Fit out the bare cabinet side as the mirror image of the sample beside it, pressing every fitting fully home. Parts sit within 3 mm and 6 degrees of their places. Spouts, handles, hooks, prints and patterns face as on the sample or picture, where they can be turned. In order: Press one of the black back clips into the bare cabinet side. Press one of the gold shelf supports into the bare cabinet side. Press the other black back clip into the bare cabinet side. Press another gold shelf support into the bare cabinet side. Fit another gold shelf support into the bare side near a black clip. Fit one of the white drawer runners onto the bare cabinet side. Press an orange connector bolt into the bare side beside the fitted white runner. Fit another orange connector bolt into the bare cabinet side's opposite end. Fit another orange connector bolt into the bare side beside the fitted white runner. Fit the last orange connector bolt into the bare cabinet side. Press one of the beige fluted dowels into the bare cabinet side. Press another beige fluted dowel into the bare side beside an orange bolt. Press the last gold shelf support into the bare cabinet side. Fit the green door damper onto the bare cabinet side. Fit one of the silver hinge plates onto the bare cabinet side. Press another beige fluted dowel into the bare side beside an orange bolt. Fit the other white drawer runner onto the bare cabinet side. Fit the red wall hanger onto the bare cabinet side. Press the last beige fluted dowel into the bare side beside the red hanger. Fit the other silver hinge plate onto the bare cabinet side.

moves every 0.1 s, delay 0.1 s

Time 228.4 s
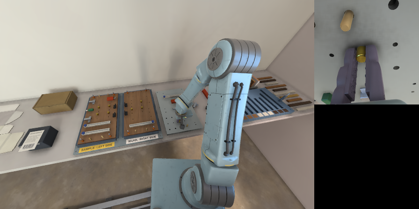C549 R540666349500600500402501481011e553539321 E502549

hold
hold
hold
R500492500
R499484500
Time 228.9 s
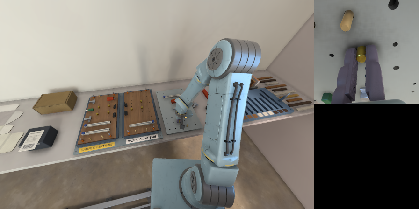C550 R540665349500600500402501481011e553539319 E502549

R493478503e506489485
R483477508e501491487
R467479515e490496495
R451482522e480502504
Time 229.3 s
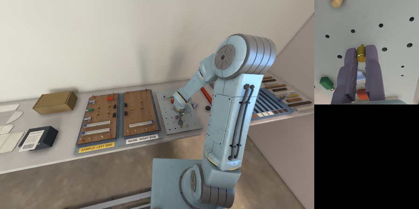C549 R532656353501600500402501481011e553535315 E502549

R443488526e475509512
R442493526
R443496526
R442498526
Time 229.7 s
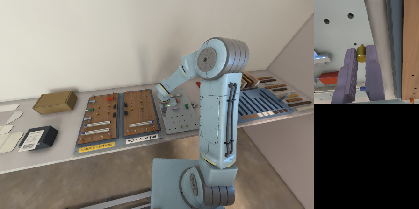C549 R504652366501600500402501481011e541540321 E502549

R442500527500500501500
R442501527
R442502526
R442503526
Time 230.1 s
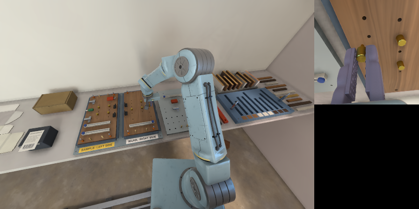C549 R482652376501600500402500481011e527550329 E502549

R442505526
R444507526500500501500
R451510522
R461513518
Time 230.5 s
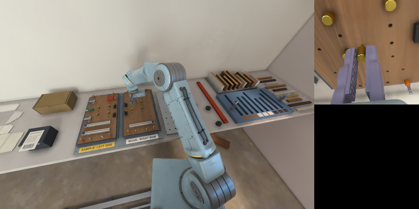C549 R458655386500600499402500481011e510567336 E502549

R477511511
R491507505
hold
hold
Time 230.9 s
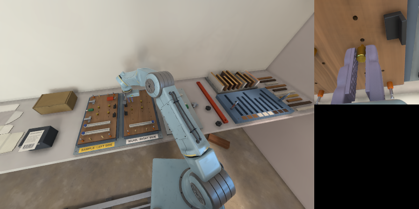C549 R451659389500600500402500481011e505573337 E502549

hold
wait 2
R500503500
R500506500
R500506500
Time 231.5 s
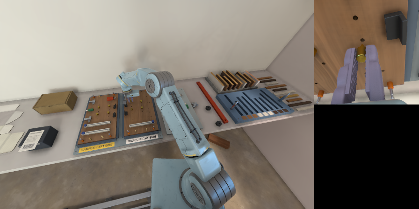C549 R452660389500600500402500481011e505574338 E502549

R500504500
R500503500
R500503500
R500504500499500499500
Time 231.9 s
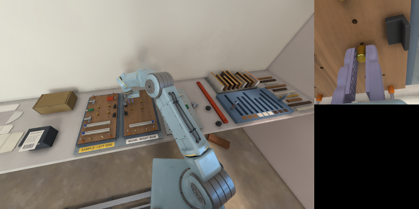C549 R452662389500600500402500481011e505575338 E502549

R500506500
R500509500
R501511500
R501510500
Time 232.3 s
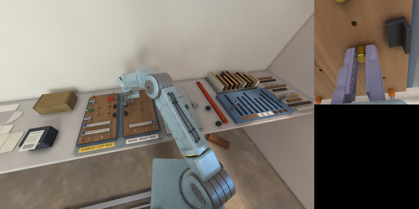C549 R451663389501600499402500481011e504576339 E502549

hold
hold
hold
R500503500
R500501500500500500510
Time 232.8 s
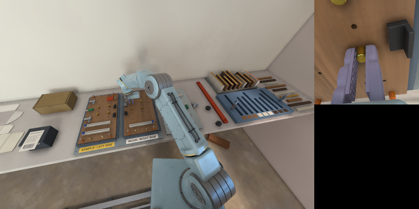C549 R452664389501600499402500481011e504576338 E502549

R500500500500500500506
hold
hold
hold
R500495500
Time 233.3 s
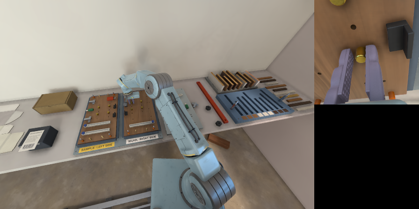C549 R452664389501600499402500481017e504576338 E502549

R500491500
R499489500
R500491500500500500483e504496500
R504495501
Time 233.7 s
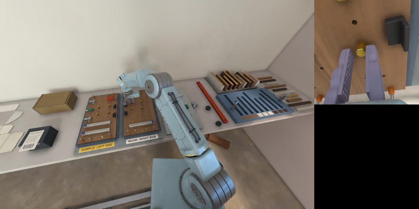C549 R451660389501600499402500481017e505574338 E502549

R509499502
R506503501
R502506500
R501511499
